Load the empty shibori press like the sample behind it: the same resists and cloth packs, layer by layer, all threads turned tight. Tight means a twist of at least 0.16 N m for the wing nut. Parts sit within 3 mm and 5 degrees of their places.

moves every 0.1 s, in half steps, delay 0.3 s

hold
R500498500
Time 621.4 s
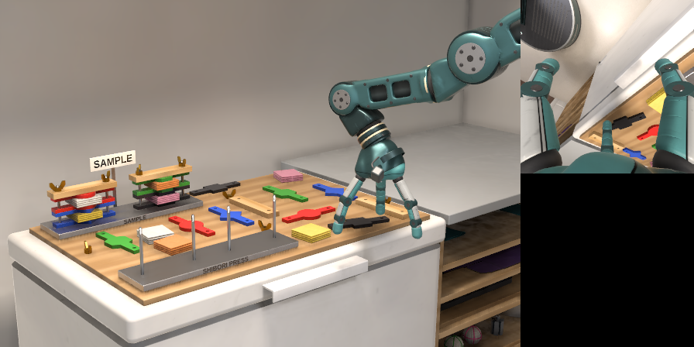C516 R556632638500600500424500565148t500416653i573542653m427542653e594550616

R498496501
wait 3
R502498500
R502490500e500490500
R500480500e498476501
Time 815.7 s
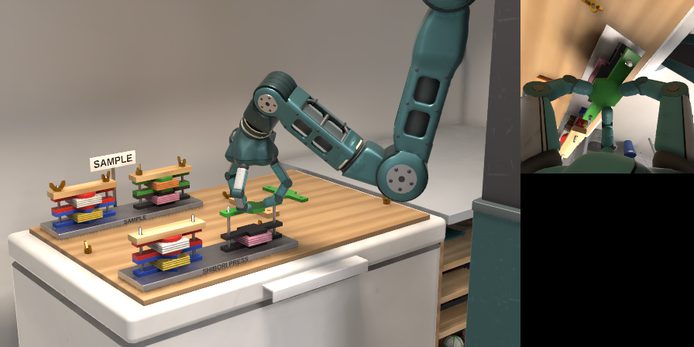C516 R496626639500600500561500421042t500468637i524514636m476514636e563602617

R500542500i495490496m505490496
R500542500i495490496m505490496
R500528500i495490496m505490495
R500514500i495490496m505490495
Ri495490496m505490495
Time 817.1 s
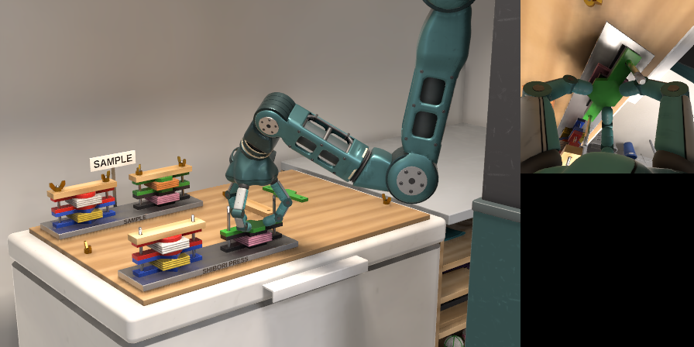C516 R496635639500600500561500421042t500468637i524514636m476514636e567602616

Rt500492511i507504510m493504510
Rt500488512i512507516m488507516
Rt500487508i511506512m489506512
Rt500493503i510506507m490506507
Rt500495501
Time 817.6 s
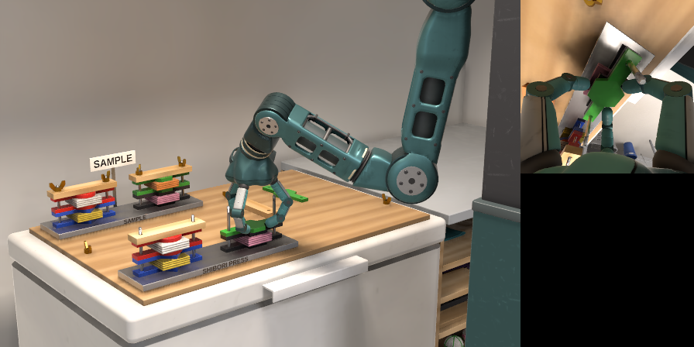C516 R496635639500600500561500421062t500458649i533519645m467519645e567602616

Rt500499500
hold
hold
hold
R500498500
R500494500
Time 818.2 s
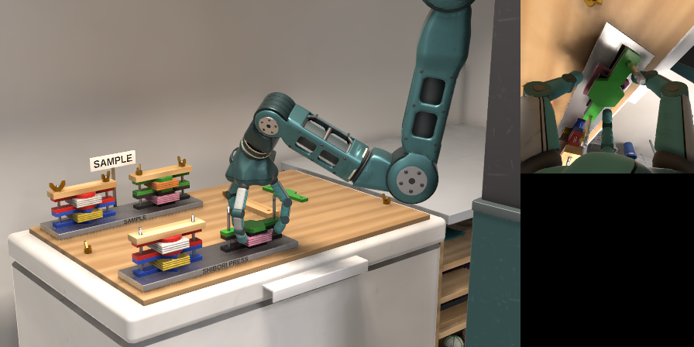C516 R496635639500600500561500421082t500451653i543525652m457525652e567602616

R500490500
R500484500
R500474500
R496448501500498500500
R489416502
R466412504500498500500
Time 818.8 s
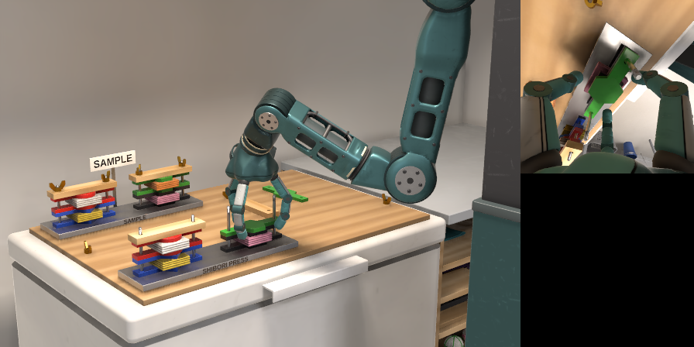C516 R496632639500600500561500421082t500451653i543525652m457525652e567602616

R433438507500496498500
R401474509500492498500
R376502512500490500500
R374534511500492500500
R387564510500492500500
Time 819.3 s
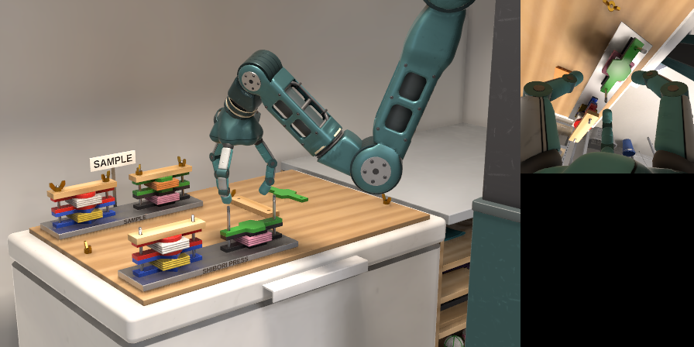C516 R486615640500600500564500423082t500451653i543525652m457525652e552599618

R418584507500494502500
R452590505
R481574502
R496548501
R500524500
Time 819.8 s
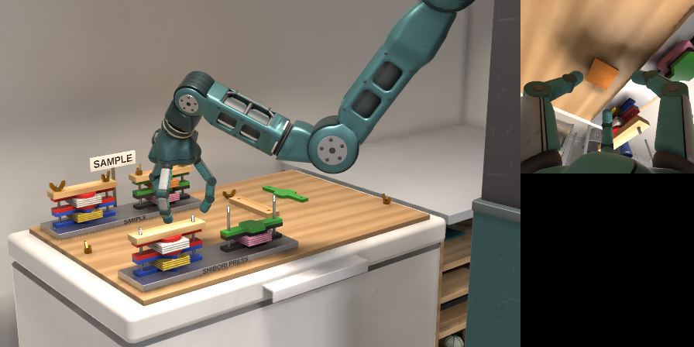C516 R459629643502600500569499427082t500451653i543525652m457525652e533590621

hold
hold
hold
hold
hold
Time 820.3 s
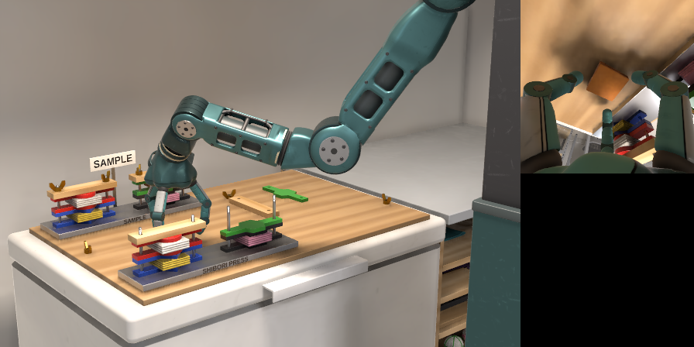C516 R457637643500600500569500427082t500451653i543525652m457525652e534590621

R502500500
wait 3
R500502500t500501500i499499500m501499500
R500506500t500505499i494496499m506496499
R500510500t500502500i498499500m502499500
R500512500t500504500i496497500m504497500
R500512500t500501500i500500501m500500501
R500510500
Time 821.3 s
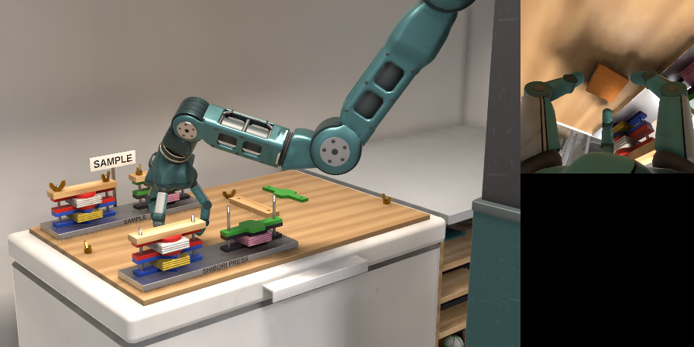C516 R458638643500600500569500427075t500454652i539523652m461523652e534590621

R500510500t500499500
R500512500
R500514500
R500512500
R500508500
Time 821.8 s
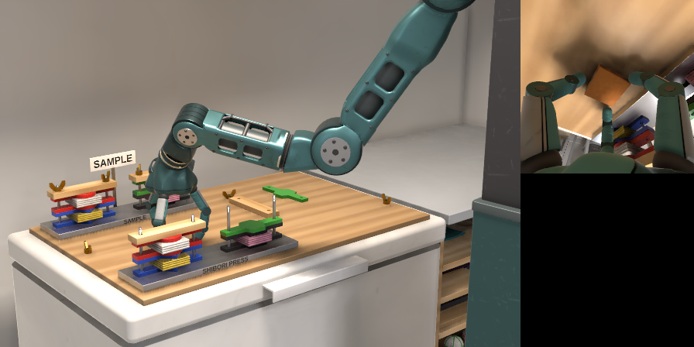C516 R458641643500600500569500427074t500455652i539523653m461523653e534591621

hold
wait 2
R500502500t500505495i495497493m505497493
R500504500500500502500t500510490i490494486m510494486
R502506500t500511490i493496491m507496491
R502506500t500505500i496497503m504498503
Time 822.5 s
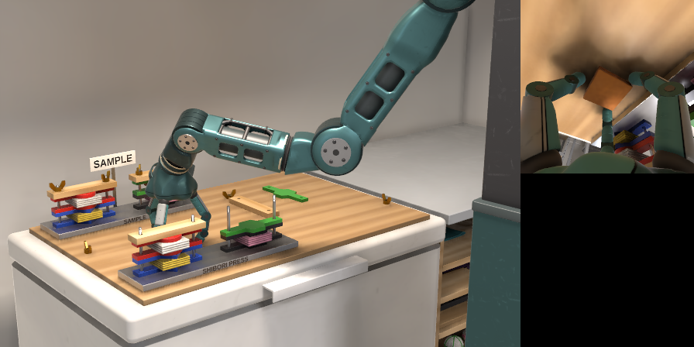C516 R458643643500600500569500427074t500454652i539523653m461523653e535591621

R500504500t500505504i489493504m511494504
R500502500t500510502i480489499m520489499
Rt500512499i478488494m522488494
hold
hold
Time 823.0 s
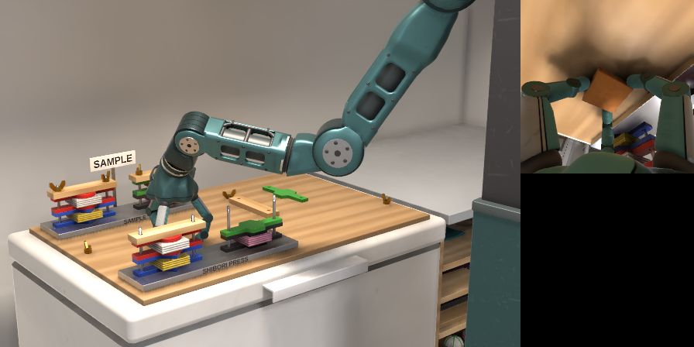C516 R458644643499600500569500427061t500464648i535520649m465520649e535591621

R500492500
R504474499m521489493
R517440498m521489493
R538408497500502500500
R569390496500504500500
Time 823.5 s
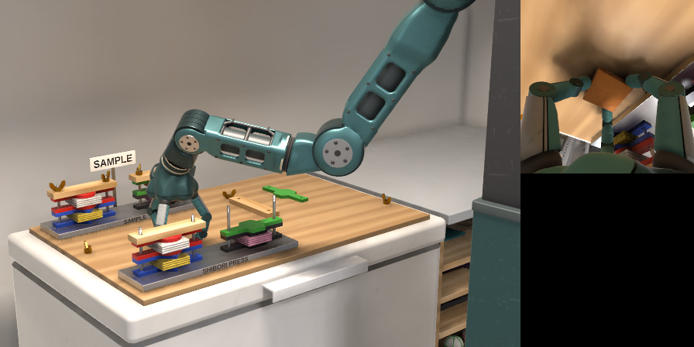C516 R458642643499600500569500427060t500465649i534520649m466520650e535591621

R598390493500508498500i478489493m522489493
R618416489500508498500i478489493m522489493
R622448488499508498500i478489493m522489493
R609490491499508498500i478489493m522489493
R584522493t500510497i478489493m522489493
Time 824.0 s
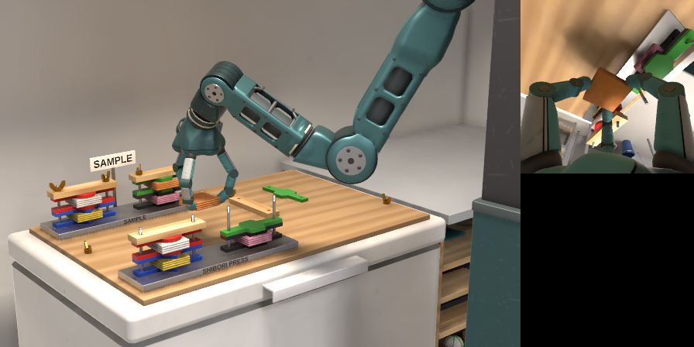C516 R474619642499600500566501425060t500465649i534520649m466520650e541594620

R552548496499504496500i478489493m522490493
R525558498i478490492m522490492
R508548500i478490492m522490492
R502530500i478490492m522490492
R500514500i478490492m522490492
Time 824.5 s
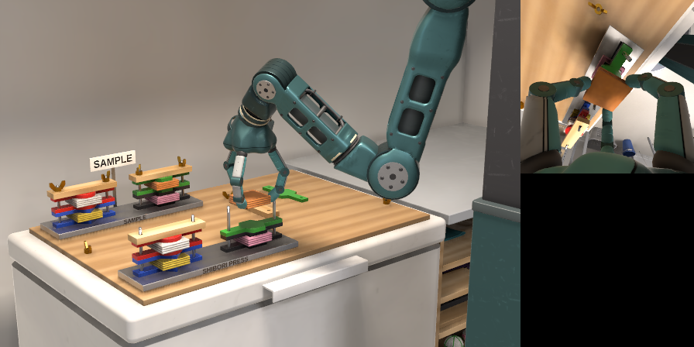C516 R496621640500600500562500421060t500465649i534520650m466520650e559601617

Ri477490492m522490492
Ri477490492m522490492
Ri477490492m523490492
Ri477490492m523490492
Ri477490492m523490492
Ri477490492m523491492
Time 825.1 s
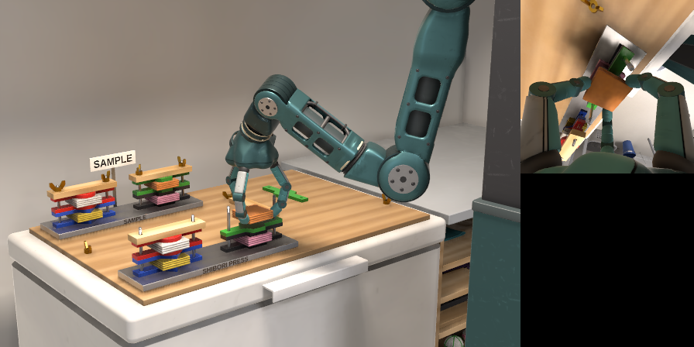C516 R496627640500600500562500421060t500465649i534520650m466520650e564602617

Ri477490492m523491492
Ri477491492m523491492
Ri477491492m523491492
R500504500501500502500t500509498i477491492m523491492
R498510500i477491492m523491492
R500516500i477491492m523491492
R500516500i477491492m523491492
R500514500500502500500i477491492m523491492
R500508500i477491492m523491492
R500504500i476491492m523491492
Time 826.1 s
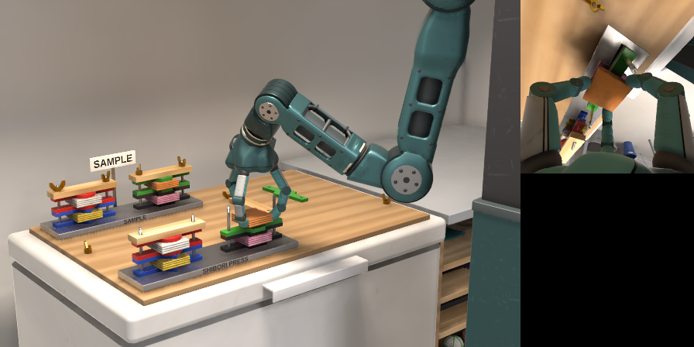C516 R496630640499600500562501421060t500464649i534520650m466520650e566602616

Ri476491492m524491492
Ri476491492m524491492
Ri476491492m524491492
Ri476491492m524491492
R500500500500500500500i476491492m524491492
Ri476491492m524491492
Ri476491492m524491492
Rt500508498i476491492m524491492
R500500500i476491492m524491492
Ri476491492m524491492
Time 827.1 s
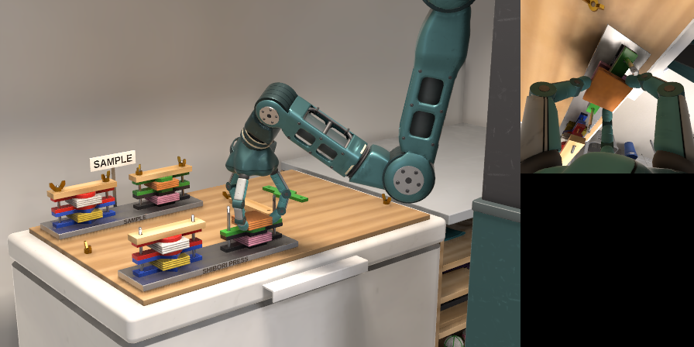C516 R496630640499600501561501421060t500464649i534520650m466520650e566602616

Ri476491492m524492492
Ri476491492m524492492
Ri476491492m524492492
Rt500504499i487496497m513496497
Rt500501500i499500500m501500500
Rt500499502i501500502m499500502
Rt500498502i501501502m499501502
Rt500498502i501501502m499501502
Rt500497501i501501501m498501501
Rt500492501i506503501m494503501
Rt500491500
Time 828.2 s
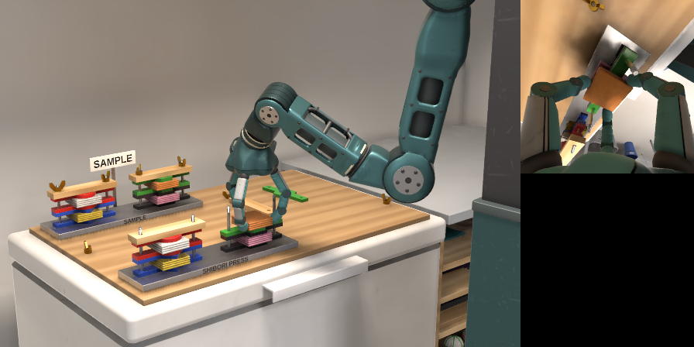C516 R496630640499600501561501421065t500462651i537521652m463521652e566602616

Rt500492500i505503500m495503500
Rt500495500
hold
Rt500498500
hold
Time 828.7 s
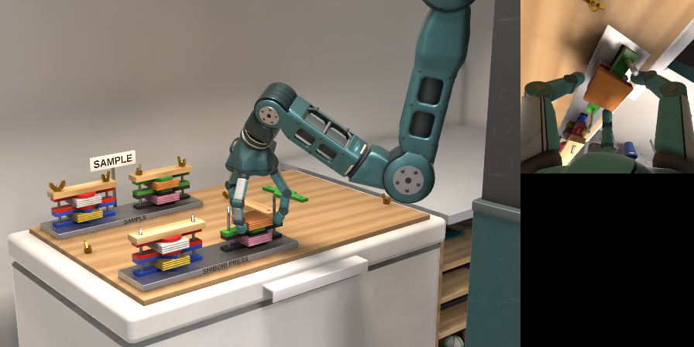C516 R496630640499600501561501421081t500452652i542525653m458525653e566602616

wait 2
R500502500
R500500500
R502498499
R500488500
R500476500
R500466500
R500464500
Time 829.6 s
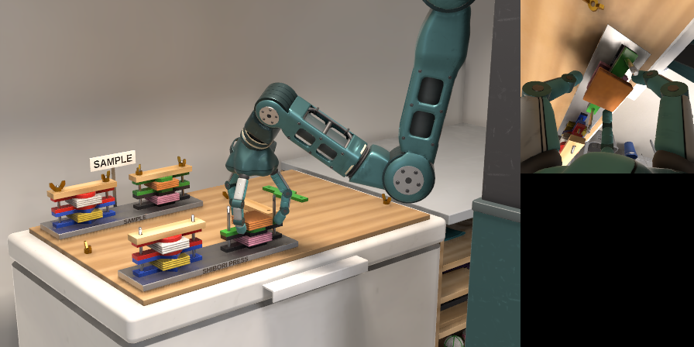C516 R496630640499600501561501421084t500450652i543525652m457525653e566602616

R500472500
R500486500
hold
hold
R501484506498502500500t500506500i495497500m505497500
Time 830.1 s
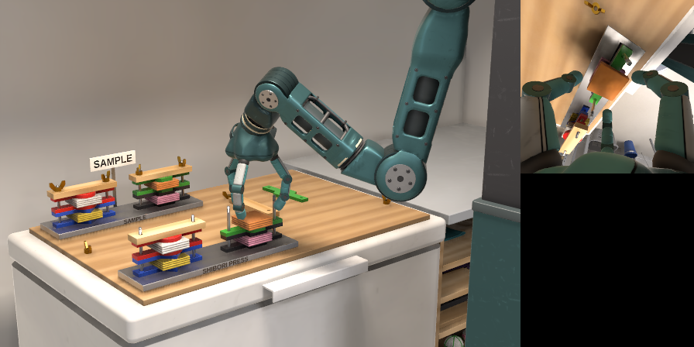C516 R496623640499600501561501421084t500450652i543525652m457525653e562601617

R500468518498508500500t500511494i490494493m510494493
R500458545500520500500t500512491i490494491m510494491
R502460577500534500500t500506497i496498500m504498500
R509474607500548500500t500507497i492495497m509495497
R519490626500558500500t500502496i498499495m502499495
